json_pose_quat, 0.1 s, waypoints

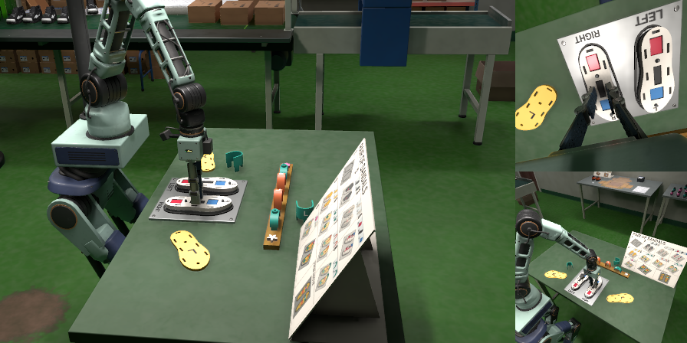R 356 -239 873, 0 0 -100, 0 100 0, 23. Base. Camera 719 -1611 1616, -12 89 -43, 99 13 -3
{"arm": {"position": [0.356, -0.239, 0.873], "rotation": [0.002, 0.002, -1.000, 0.000], "gripper": 0.023}, "base": [0.000, 0.000, 0.000]}

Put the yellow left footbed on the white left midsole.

{"arm": {"position": [0.356, -0.244, 0.883], "rotation": [-0.003, 0.003, -1.000, -0.005], "gripper": 0.063}}
